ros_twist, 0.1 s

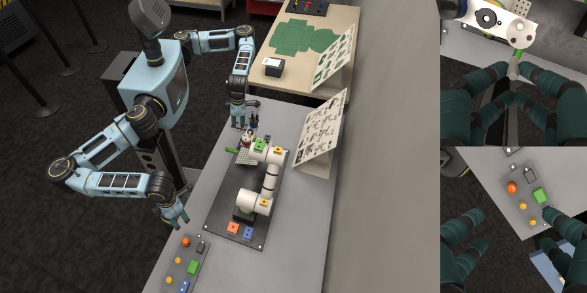R 220 -460 1075, 0 0 -100, 76 -64 0, 58, tips 18 -37 131, 19 37 131, -19 37 131, -19 -37 131. L 361 0 1075, 1 0 -100, 19 -98 1, 7, tips 19 11 131, 19 -12 131, -19 -5 130, -19 6 130. Base. Camera 486 -736 1896, -17 58 -80, 98 21 -6

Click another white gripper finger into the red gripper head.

right_twist: {linear: {x: 0.000, y: 0.000, z: 0.000}, angular: {x: 0.00, y: 0.00, z: 0.00}}
right_gripper: {position: 0.058}
right_thumb: {thumb_x: 0.000, thumb_y: 0.000, thumb_z: 0.000}
right_index: {index_x: 0.000, index_y: 0.000, index_z: 0.000}
right_middle: {middle_x: 0.000, middle_y: 0.000, middle_z: 0.000}
right_ring: {ring_x: 0.000, ring_y: 0.000, ring_z: 0.000}
left_twist: {linear: {x: 0.045, y: 0.011, z: -0.085}, angular: {x: 0.07, y: 0.12, z: 0.00}}
left_gripper: {position: 0.000}
left_thumb: {thumb_x: 0.000, thumb_y: 0.014, thumb_z: 0.013}
left_index: {index_x: 0.000, index_y: 0.014, index_z: -0.002}
left_middle: {middle_x: 0.000, middle_y: 0.000, middle_z: 0.000}
left_ring: {ring_x: 0.000, ring_y: 0.000, ring_z: 0.000}
cmd_vel: {linear: {x: 0.000, y: 0.000}, angular: {z: 0.00}}
